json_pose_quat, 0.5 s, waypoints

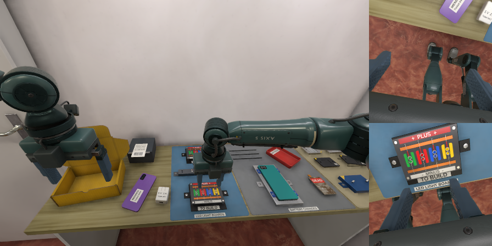R 421 -106 115, 0 0 -100, 1 -100 0, 54. L 352 222 258, 0 0 -100, 0 -100 0, 110. Base. Camera 119 -5 538, 85 -5 -52, -6 -100 0
{"right": {"position": [0.421, -0.106, 0.115], "rotation": [0.002, 1.000, 0.005, 0.000], "gripper": 0.054}, "left": {"position": [0.352, 0.222, 0.258], "rotation": [0.000, -1.000, 0.000, 0.000], "gripper": 0.110}, "base": [0.000, 0.000, 0.000]}

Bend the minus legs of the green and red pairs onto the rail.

{"right": {"position": [0.422, -0.109, 0.119], "rotation": [0.002, 1.000, 0.004, 0.000], "gripper": 0.110}}
